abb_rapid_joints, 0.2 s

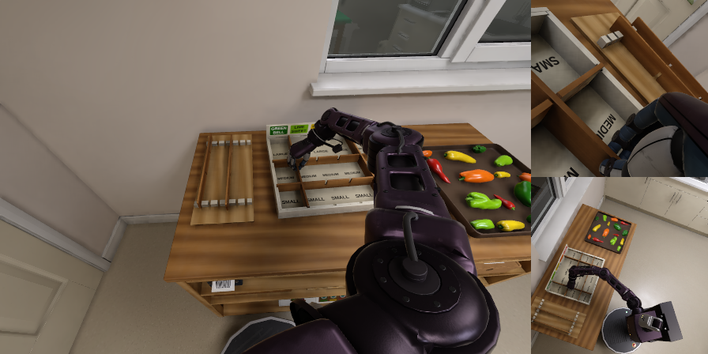R joints 67 63 -87 47 134 -70 -98, 475 -436 46, 0 0 -100, 40 92 0, 1, tips 14 34 104, 18 48 104, 3 48 105, -10 49 102, -24 53 92. Torso joints 685. Base. Head -34 49. Camera 115 -47 584, 54 -37 -75, -56 -83 0
MoveAbsJ [66.9,63.4,-87.4,46.7,134.3,-70.3,-97.9], vmax, fine, tool0;
g_MoveTo 1.5;
Set_thumb [14.4,34.2,104.3];
Set_index [17.7,48.5,104.5];
Set_middle [2.9,48.0,105.4];
Set_ring [-10.0,48.7,102.3];
Set_little [-23.6,53.1,92.0];
Set_torso [685.1];
Set_base [0.0,0.0,0.0];
Set_head [-34.4,48.8];

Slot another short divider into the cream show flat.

MoveAbsJ [68.5,64.8,-87.2,49.1,133.1,-70.9,-95.9], vmax, fine, tool0;
g_MoveTo 3.4;
Set_thumb [14.4,32.1,104.3];
Set_index [17.7,50.5,104.5];
Set_middle [2.9,50.0,104.9];
Set_ring [-10.0,51.2,102.3];
Set_little [-23.6,55.6,92.0];
Set_base [0.1,0.2,0.0];
